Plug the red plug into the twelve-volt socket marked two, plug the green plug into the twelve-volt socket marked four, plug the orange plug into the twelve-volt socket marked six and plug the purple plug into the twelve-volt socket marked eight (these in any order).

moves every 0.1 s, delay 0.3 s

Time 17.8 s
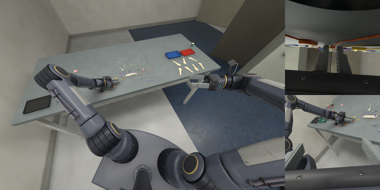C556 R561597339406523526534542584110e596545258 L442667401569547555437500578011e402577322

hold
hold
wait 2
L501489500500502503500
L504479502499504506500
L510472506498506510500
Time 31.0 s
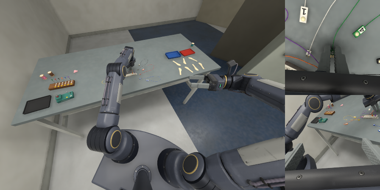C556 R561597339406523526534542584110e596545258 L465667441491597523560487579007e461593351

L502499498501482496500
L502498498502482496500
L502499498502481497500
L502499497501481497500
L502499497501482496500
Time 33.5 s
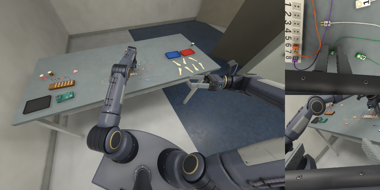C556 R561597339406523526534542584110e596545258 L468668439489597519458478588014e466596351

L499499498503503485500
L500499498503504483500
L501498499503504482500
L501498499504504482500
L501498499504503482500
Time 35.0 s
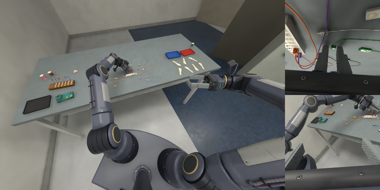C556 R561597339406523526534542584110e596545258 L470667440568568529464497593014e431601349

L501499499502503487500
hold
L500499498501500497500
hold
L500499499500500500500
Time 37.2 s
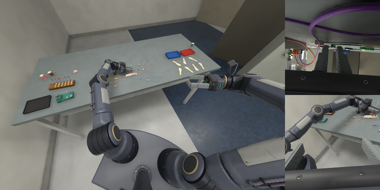C556 R561597339406523526534542584110e596545258 L470667440584547528468501595014e429616349

L501499498500500500497
hold
hold
hold
hold
L500498499500500500497
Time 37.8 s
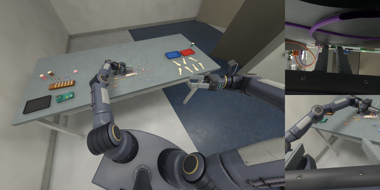C556 R561597339406523526534542584110e596545258 L470667440584547528468501595014e429616349

hold
L500499498500500500497
hold
hold
hold
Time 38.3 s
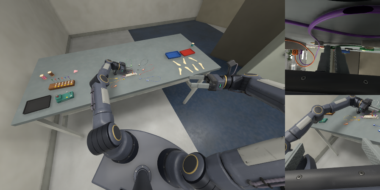C556 R561597339406523526534542584110e596545258 L470667440584547528468501595007e429616349

hold
L500489498501501502500
L500479496501502505500
L499468493502503509500
L498466489502505513500
L497470485503506515500e498457492
L496480481503507517500e498460490
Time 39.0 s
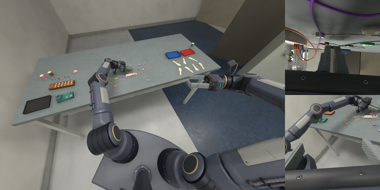C556 R561597339406523526534542584110e596545258 L470662439582551527470498595007e427606348

L495490477503508516500e500464489
L494495477502508516500e503468490
L494500479501507514500
L496501484503508512500
L498501490514520510500
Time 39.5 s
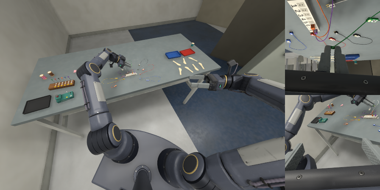C556 R561597339406523526534542584110e596545258 L468651430568571521484487598007e427585342

L500500496525533509500
L499499498530540509500
L500499499531542509500
L500499499530541508500
L500499499531542508500
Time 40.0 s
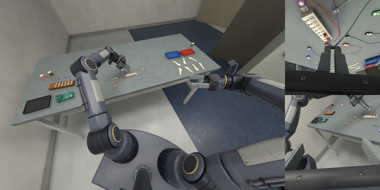C556 R561597339406523526534542584110e596545258 L466651425559579518531458585007e426580340

L500499499531541509500
L500499499530540509500
L501499498531541509500
L500499499531542508500
L500499499531542508500
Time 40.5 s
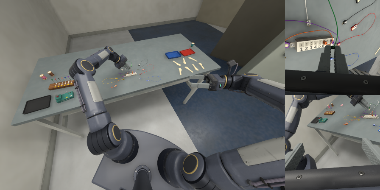C556 R561597339406523526534542584110e596545258 L466651425559579517577439519007e422584340

L500499499531541509500
L500499498532541509500
L500500498529539509500
L499504494518527509500e497505500
L498510491507514511500
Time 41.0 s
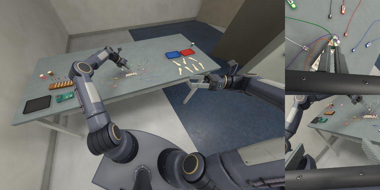C556 R561597339406523526534542584110e596545258 L466651425559579517565467431007e418587339

L498517490502508512500
L499522491501508512500
L499519494500505508500
L500511497
L499504498500500501500
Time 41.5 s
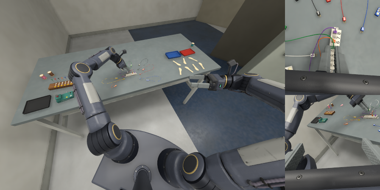C556 R561597339406523526534542584110e596544258 L465657422549586514537494407007e420587340

hold
hold
hold
L500500500
L500501500
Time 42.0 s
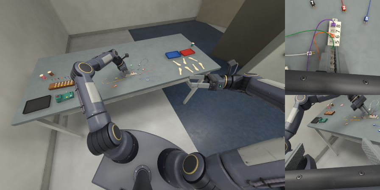C556 R561597339406523526534542584110e596544258 L465661421545589512534495406007e420587341

L501502500
L501502499
L500502499
L500502499
hold
hold
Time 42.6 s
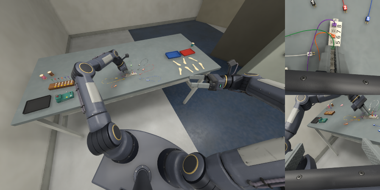C556 R561597339406523526534542584110e596544258 L465663421545588512534495406007e421588341

hold
L499499499
L499497499
L499498499
hold
L500501498
hold
L500501499
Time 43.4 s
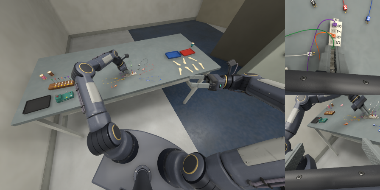C556 R561597339406523526534542584110e596544258 L465663421545588512534495406007e420588341

hold
hold
hold
L500500499
L501501499
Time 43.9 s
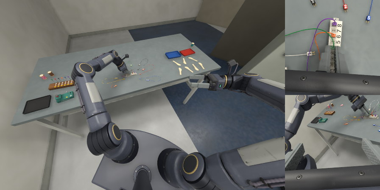C556 R561597339406523526534542584110e596545258 L465663422545588512534495406007e420588341

L501503499
L501505499
L501506499
L501507499
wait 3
L500502499
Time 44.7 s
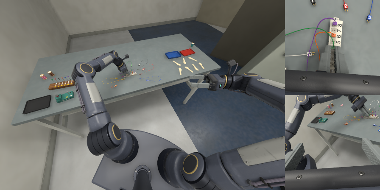C556 R561597339406523526534542584110e596545259 L465664422545588512534496406007e420589342

L501500499
L501501499
L501502499
L501503499
L501504499
L501505499
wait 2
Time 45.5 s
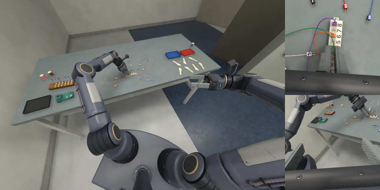C556 R561597339406523526534542584110e596545258 L465664422545588512534496406007e421589342

L500501499
L500500499
L500499499
hold
hold
L500499499500500500509
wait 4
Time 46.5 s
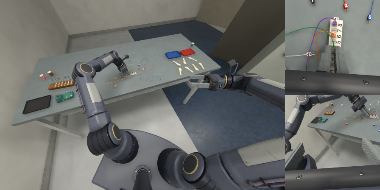C556 R561597339406523526534542584110e596544258 L465664421545588512534495406009e421589341

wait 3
L502498500502500501497
L503497500503500501500
hold
L501498500
hold
hold
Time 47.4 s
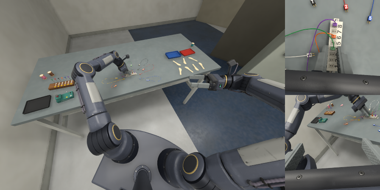C556 R561597339406523526534542584110e596544258 L466664422544589514534498406013e420588341

hold
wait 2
L500499498501500500497
hold
L500499499
hold
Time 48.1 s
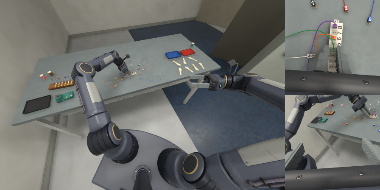C556 R561597339406523526534542584110e596544258 L466664422544589514534498406013e421588341

L500499499500500500497
L500499499500500500497
hold
hold
hold
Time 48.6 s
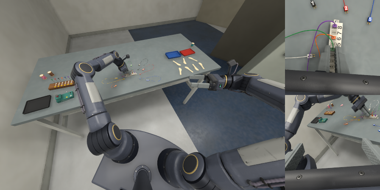C556 R561597339406523526534542584110e596545258 L466664422544588515534499406007e420588341

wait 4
L500500500
hold
hold
hold
L499501500
L499502500
L499503500
hold
L499503500500500501500
hold
hold
L500501500
L500500500
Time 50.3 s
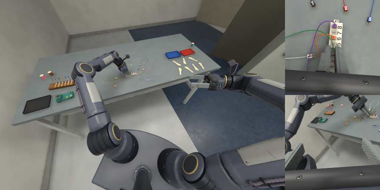C556 R561597339406523526534542584110e596545259 L466664422544589514534498406007e421588342

hold
L500499500
hold
hold
L500499500501500500509
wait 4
L500499499500500500500
hold
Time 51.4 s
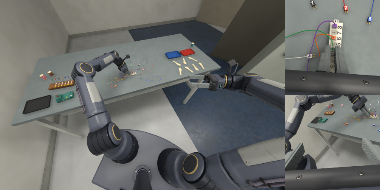C556 R561597339406523526534542584110e596545258 L466664422544589514534499406016e421588341

hold
L500491499
L501481499500499501500
L505471499498496504500
L511467500496494507500
L522474501495491510500
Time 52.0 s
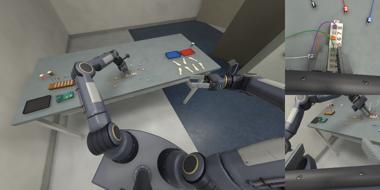C556 R561597339406523526534542584110e596544258 L466660422544589514534499406016e421586340

L531483502494489513500
L538494503494489514500
L539504503494489513500
L533516502494489512500
L524523501495490511500
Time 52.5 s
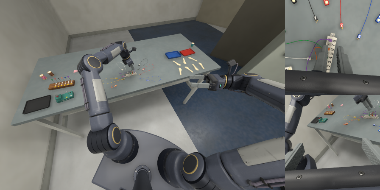C556 R561597339406523526534542584110e596545258 L481650424522597510551498414016e439579344

L514528500496493508500
L506527499498496505500
L501521499499498503500
L501513499
L500507499
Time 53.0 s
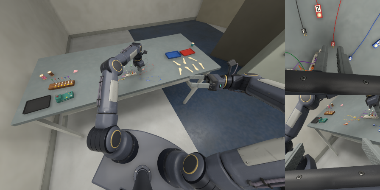C556 R561597339406523526534542584110e596544258 L490663424506600505562500422016e457589350

hold
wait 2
L500501499
L500504498500501500500
L500506498
L499506499
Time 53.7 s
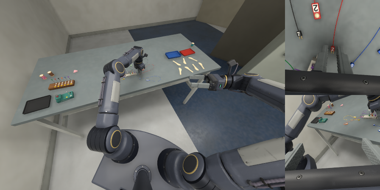C556 R561597339406523526534542584110e596544258 L490665425505600505562500422016e458591350

L499504499
L500502499
hold
L500499499500500500491
L499499499
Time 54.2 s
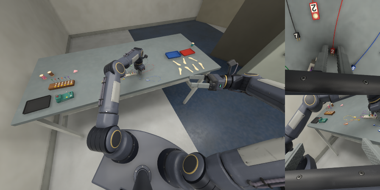C556 R561597339406523526534542584110e596544258 L490668425505600504562500421016e458592351

hold
hold
hold
hold
L499498498500505500500
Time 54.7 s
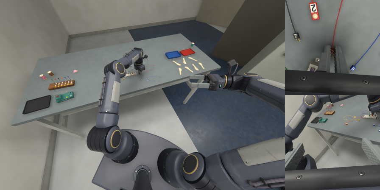C556 R561597339406523526534542584110e596544258 L490668425505600504562500421007e459592351

L498497497500510500500
L497497496500515500500
L497497496500517500500
L497498496500518500500
L497498496500518500500
L497499496500519500500
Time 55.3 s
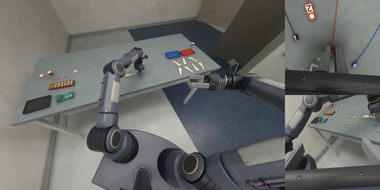C556 R561597339406523526534542584110e596544258 L489668424506600503548500412007e457591351

L498499496500519500500e494504500
L498499495500518499500
L497500495500518500500
L497499496500518500500
L497499496500517500500
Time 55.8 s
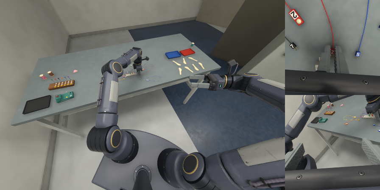C556 R561597339406523526534542584110e596544258 L488667422507600501516500401007e454592351

L497499496500518500500
L497499496500518500500
L498500496500518500500
L497501496500518500500
L497501496500516500500
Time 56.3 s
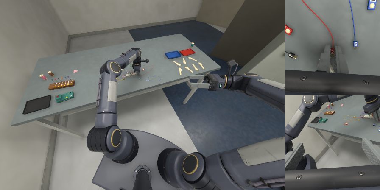C556 R561597339406523526534542584110e596545258 L487668420507600499483500402007e452592351

L497501497500513500508
L499501498
L500500499500503500500
hold
hold
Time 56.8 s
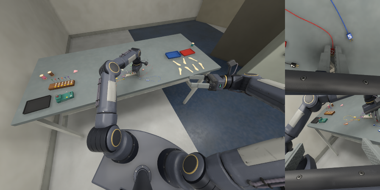C556 R561597339406523526534542584110e596545258 L486668419506600497456499410008e452593351

hold
L500499499503499504500
L500499499505499509500
L500498498506499514500
L500498498507499516500
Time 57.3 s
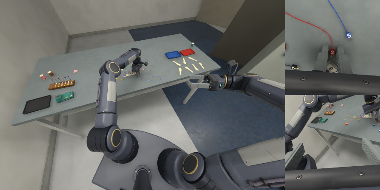C556 R561597339406523526534542584110e596544258 L486669419504600498456500410015e452592350

L499498499508499517500
L499498499508499517500
L499498499508498517500
L499498499508498517500
L499498499508499517500
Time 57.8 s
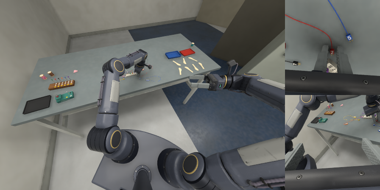C556 R561597339406523526534542584110e596545258 L486668419479597509457499410015e462587349

L500498499508499517500
L500498499508499517500
L499498499508499518500
L499498499507499518500
L499498500508499517500
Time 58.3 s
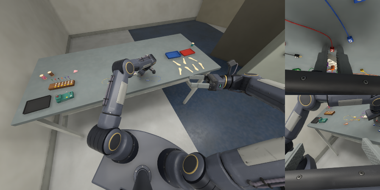C556 R561597339406523526534542584110e596545258 L486667419450584521460499408015e476587347

L499498500508499517500e524523498
L499498499508498517500
L499498499507499515500
L499498499506499512500
L499498499503500507500
